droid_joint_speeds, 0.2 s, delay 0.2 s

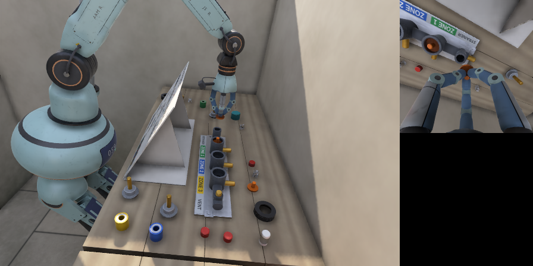R joints -10 19 105 -2 47 -74, 450 79 127, 0 0 -100, 9 100 0, 6, tips 0 -10 146, 10 6 146, -10 6 146. Torso joints 234. Base. Camera 370 -713 521, 1 85 -53, 100 4 8

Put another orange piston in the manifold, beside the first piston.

[0.45, 0.01, 0.07, 0.10, -0.08, -0.51, 1.00, 0.000, 0.000, 0.000, 0.000, 0.000, 0.000, 0.000, 0.000, 0.000, 0.000, 0.000, 0.000, 0.00]
